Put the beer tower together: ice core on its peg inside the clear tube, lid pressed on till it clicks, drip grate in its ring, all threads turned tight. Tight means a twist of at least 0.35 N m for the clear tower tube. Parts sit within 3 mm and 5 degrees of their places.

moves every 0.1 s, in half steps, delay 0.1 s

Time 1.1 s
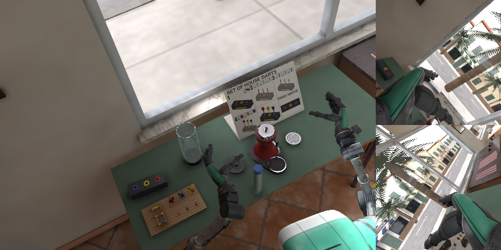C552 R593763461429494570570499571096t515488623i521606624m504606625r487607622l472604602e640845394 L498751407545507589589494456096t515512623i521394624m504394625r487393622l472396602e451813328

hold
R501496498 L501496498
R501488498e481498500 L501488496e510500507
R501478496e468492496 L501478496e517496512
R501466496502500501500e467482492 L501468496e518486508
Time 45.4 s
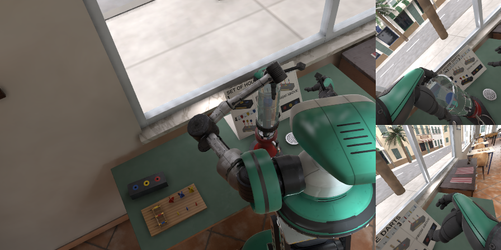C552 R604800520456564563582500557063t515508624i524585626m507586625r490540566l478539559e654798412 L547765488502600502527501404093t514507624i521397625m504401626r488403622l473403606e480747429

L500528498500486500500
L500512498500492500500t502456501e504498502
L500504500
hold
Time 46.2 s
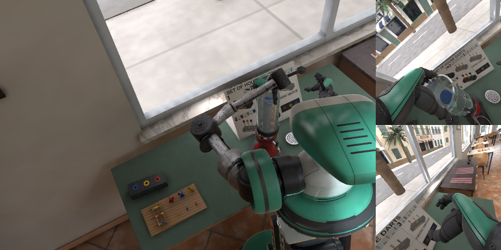C552 R604800520456564563582500557063t515508624i524585626m507586625r490540566l478539559e654798412 L548772488502600502536501407093t514507624i521397625m504401626r488403622l473403606e480748430

hold
hold
L498496498
Lt503456501i497529504
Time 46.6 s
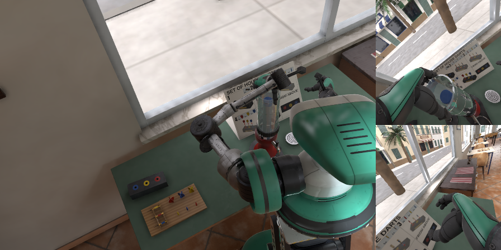C552 R604800520456564563582500557063t515508624i524585626m507586625r490540566l478539559e654798412 L548771488502600502536501407093t514507624i521397625m504401626r488403622l473403606e480748429

hold
hold
L498500504498500500500
L493502508
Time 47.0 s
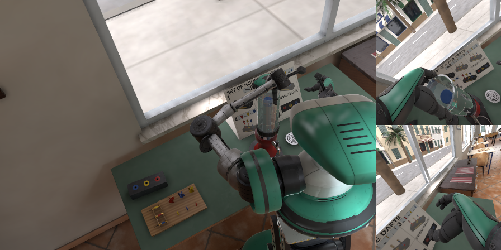C552 R604800520456564563582500557063t515508624i524585626m507586625r490540566l478539559e654798412 L547771488502600502536501407093t515507624i520396625m504401626r488403622l473403606e480748429

L489504509496500500500
L487506509496500498500
L490508507
L494508504
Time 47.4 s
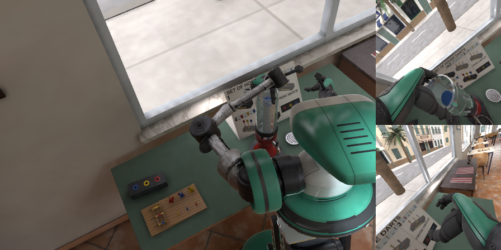C552 R604800520456564563582500557063t515508624i524585626m507586625r490540566l478539559e654798412 L545773490503600500536498407093t515507624i520396625m504401626r488403622l473403606e479749429

L498508500
L500508498
L502506496498500500500
L502502494
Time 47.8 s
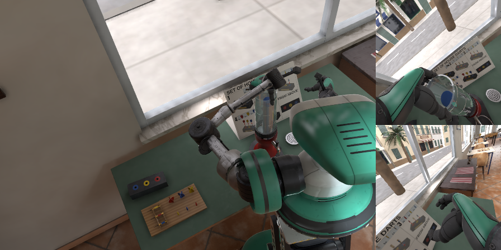C552 R604800520456564563582500557063t515508624i524585626m507586625r490540566l478539559e654798412 L545776490503600499536498407093t515507624i520396625m504401626r488403622l473403606e479750428

L503500492500500500500
L505500488502500500500
L507502486504500502500
L507504484506500502500t500456501i498530504
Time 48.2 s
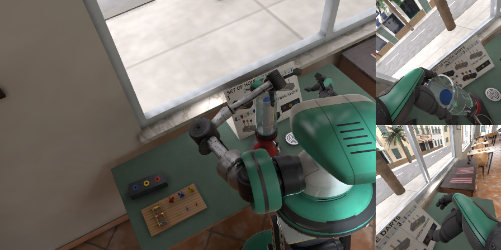C552 R604800520456564563582500557063t515508624i524585626m507586625r490540566l478539559e654798412 L545777489503600500536499407093t515507624i520396625m504401626r488403622l473403606e479751428

L507506488504500502500
L506508494504500500500
L502508498
L498506500498500500500
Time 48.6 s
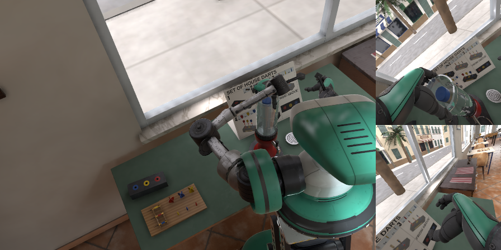C552 R604800520456564563582500557063t515508624i524585626m507586625r490540566l478539559e654798412 L547778487502600505536504407093t515507624i521397625m504401626r488403622l473403606e479752428

hold
hold
hold
hold
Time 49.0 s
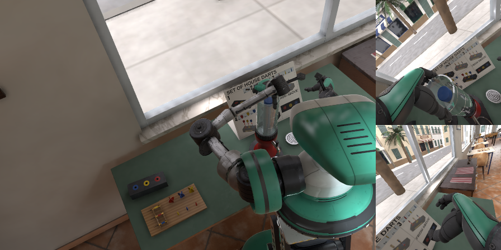C552 R604800520456564563582500557063t515508624i524585626m507586625r490540566l478539559e654798412 L547778487501600504536503407093t515507624i521397625m504401626r488403622l473403606e479752428

hold
hold
hold
hold
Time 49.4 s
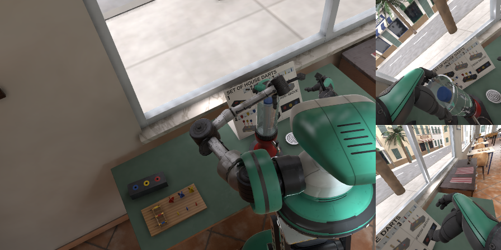C552 R604800520456564563582500557063t515508624i524585626m507586625r490540566l478539559e654798412 L547778487501600504536503407093t515507624i521397625m504401626r488403622l473403606e479752428

hold
hold
hold
hold
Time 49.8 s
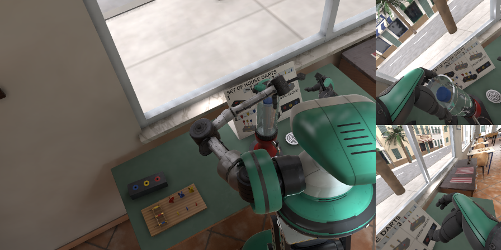C552 R604800520456564563582500557063t515508624i524585626m507586625r490540566l478539559e654798412 L547778487501600504536503407093t515507624i521397625m504401626r488403622l473403606e479752428

Lt499456501i498530504
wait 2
L496508500498510500500
L496508500498526500500
L496508500498558500500
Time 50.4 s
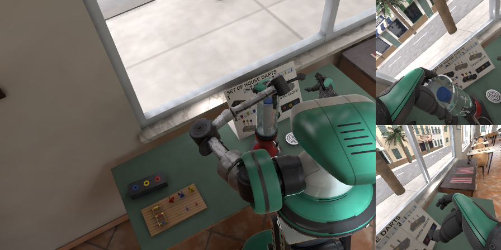C552 R604800520456564563582500557063t515508624i524585626m507586625r490540566l478539559e654798412 L547778487502600504532503405093t515507624i521397625m504401626r488403622l473403606e477752427

L496508502498590500500e435498452
L496508502500606500500e435496448
L496508502498610500500
L496508502498610500500
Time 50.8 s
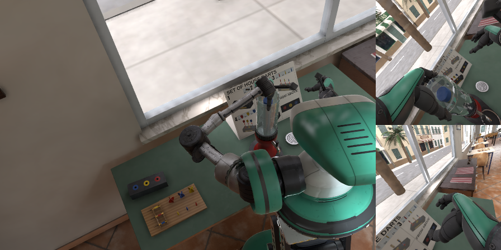C552 R604800520456564563582500557063t515508624i524585626m507586625r490540566l478539559e654798412 L547778487503600502468503405093t515507624i521397625m504401626r488403622l472403606e466751418

L496508502498610498500
L496508504498608498500
L498510504498610498500
L498510504498612500500
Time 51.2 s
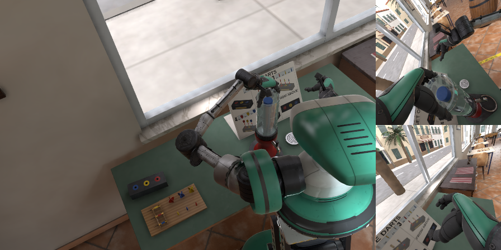C552 R604800520456564563582500557063t515508624i524585626m507586625r490540566l478539559e654798412 L547778487503600499410503456093t515507624i521397625m504401626r488403622l472403606e469753420

L500510504498612500500
L500510502498612500500
L502510502498614500500
L504512500498614500500e605452553
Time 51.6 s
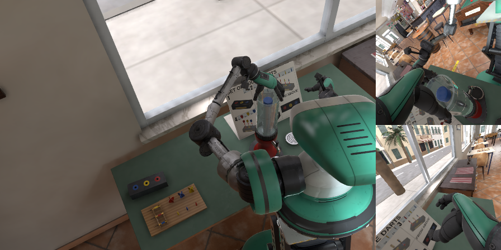C552 R604800520456564563582500557063t515508624i524585626m507586625r490540566l478539559e654798412 L547778487502600497406503535093t515507624i521397625m504401626r488403622l472403606e487750433

L504512498498614500500e605432543
L506512498500600500500e594426532
L506512498500578500500e579430519
L506512498500564500500e572432509
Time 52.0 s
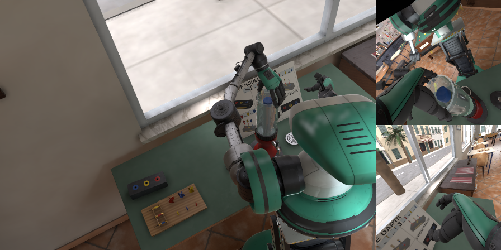C552 R603800520456564563582500557063t515508624i524585626m507586625r490540566l478539559e654798412 L546778487499600496455503589094t515508624i521397625m504402627r488403622l472403606e505734440

L508512499500560500500t502447499i499525504m500516498e576432501
L508512499500562500500e580442495
L508512497500564500500e575456491
L506512496500564500500e561470490
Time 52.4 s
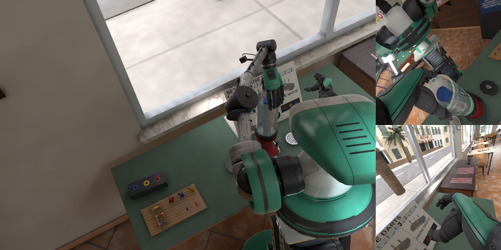C552 R603800520456564563582500557063t515508624i524585626m507586625r490540566l478539559e654798412 L546778488497600497498503600093t517507625i521396625m504401626r488403622l472403606e521721439

L506510496500562500500e539480492
L506506494500552500500e516484495
L506506494500538500500t499469503i499516504m500510500
L504506494500520500500t499495501i500503501m500502500
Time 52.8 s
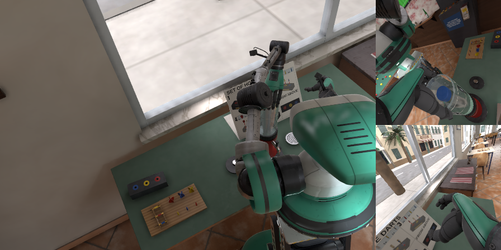C552 R604800520456564563582500557063t515508624i524585626m507586625r490540566l478539559e654798412 L546778488496600498536503593093t518506625i521396625m504401626r488403622l472403606e526717438

Lt500501499i500501500m500499500r500499500l500499500
Lt499500499i500501500m500498500r500498500
Lt498499499i499500500m500497500r500497500l500498499
Lt498500499i499498499m500497500r500497500l500498499
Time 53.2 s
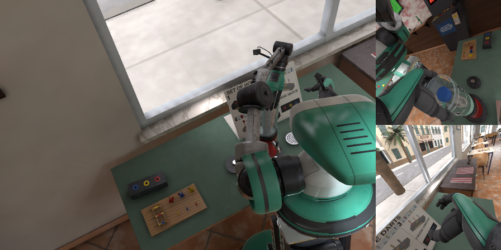C552 R604800520456564563582500557063t515508624i524585626m507586625r490540566l478539559e654798412 L546778487495600498541503591096t520511623i522394624m504400626r488402622l472402606e526717438

L506504500t496507497i499488494m500489497r500490499l500494497
Lt495514492i499489492m500486494r500484495l500492496
Lt496512494i499488491r500486494l500493496
Lt499505498i500497496r500492496l500490493
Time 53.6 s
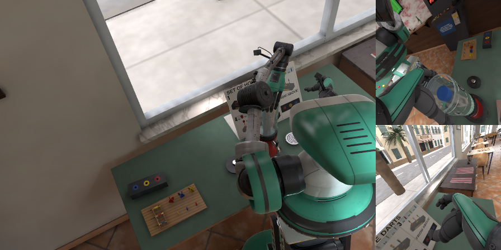C552 R604800520456564563582500557063t515508624i524585626m507586625r490540566l478539559e654798412 L547779487496600498541503591096t516520618i521385619m504387622r488388619l472395602e526717438

L498498500500494500500t501500501i500501501
L498498502500480500500l500495496e502504498
L500500502500458500500t500499500
L500500502500426500500
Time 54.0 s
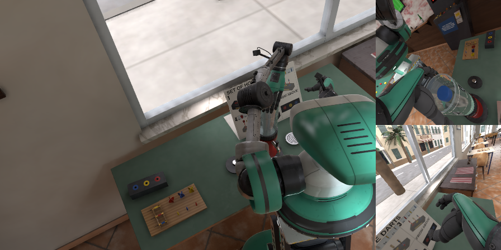C552 R604800520456564563582500557063t515508624i524585626m507586625r490540566l478539559e654798412 L547778487496600498532503595096t516522618i521384618m504384620r488383616l472387596e526719438

L498500502500402500500t499500500e431518508
L496498502500392500500e396512503
L494498500498390498500e370510494
L494496500500390498500e359512481
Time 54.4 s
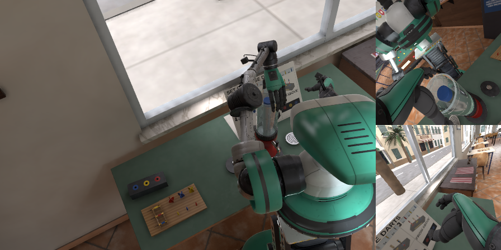C552 R604800520456564563582500557063t515508624i524585626m507586625r490540566l478539559e654798412 L547779487497600496463502593096t515522618i521384619m504384620r488383616l472387596e507722439

L496494500500390498500e356524467
L498494500500388498500e363526453
L500494500502388498500
L500494500502390498500
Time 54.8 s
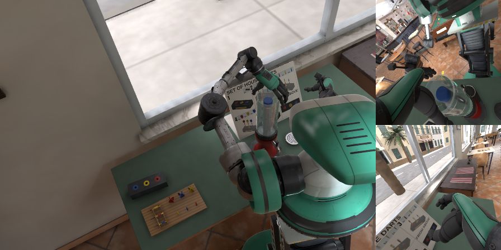C552 R604800520456564563582500557063t515508624i524585626m507586625r490540566l478539559e654798412 L547779487500600496407502537096t515522618i521384619m504384620r488383616l472387596e480725430

L500496498502392498500e420462435
L502496498502396498500
L502496498502402498500e473426450
L504498496502416496500
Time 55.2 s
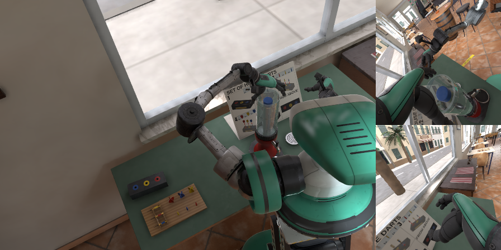C552 R604800520456564563582500557063t515508624i524585626m507586625r490540566l478539559e654798412 L547779487502600498408501461096t515522618i521384619m504384620r488383616l472387596e468714418

L506498496502428498500e528402472
L506500496500432500500
L504500498500436500500
L504500498500438500500
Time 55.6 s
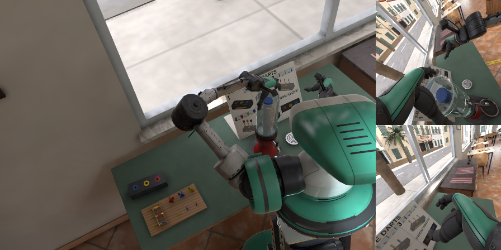C552 R604800520456564563582500557063t515508624i524585626m507586625r490540566l478539559e654798412 L547779487504600500441502419096t515522618i521384619m504384620r488383616l472387596e479692413

L502500496500440502500e611414481
L500500498500434502500e573456493
L500500500500418500500e525502516
L500498502500404500500e506530538
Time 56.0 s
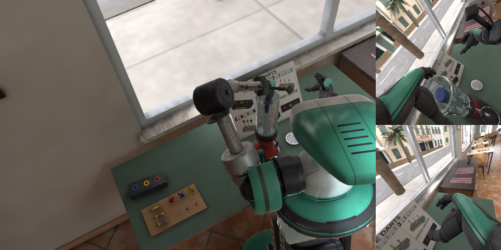C552 R604800520456564563582500557063t515508624i524585626m507586625r490540566l478539559e654798412 L547779487503600502485502401096t515522618i521384619m504384620r488383616l472387596e494682412

L498500502500396500500e515544553
L500500500500392500500e526558564
L502500498500390500500e530574570
L502500498498388500500e535586570
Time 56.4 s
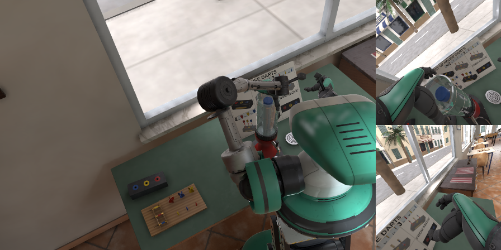C552 R603800520456564563582500557063t515508624i524585626m507586625r490540566l478539559e654798412 L546778487501600505557504418096t515522618i521384619m504384620r488383616l472387596e498694424

L500502498496388500500
L500504496494390500500
L500502496496390500500
L502502498496390500500e556564532
